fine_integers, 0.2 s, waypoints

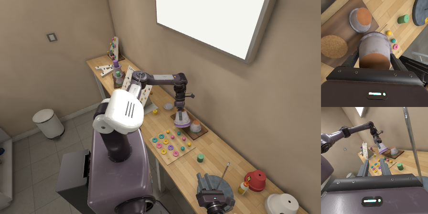R 373 -37 275, 8 100 -3, 90 -9 -42, 33. L 451 461 157, -4 -44 -90, -44 -80 41, 92. Base. Camera 128 -332 1034, 15 72 -68, 97 -24 -4
37344,-3721,27476,-14582,-8464,-9316,3299,45135,46063,15678,26212,-6191,932,9233,0,0,0

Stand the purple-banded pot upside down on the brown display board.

37318,-3831,27477,-14491,-8386,-9374,3299,45606,47718,15379,26779,-6457,826,8241,-10,48,5
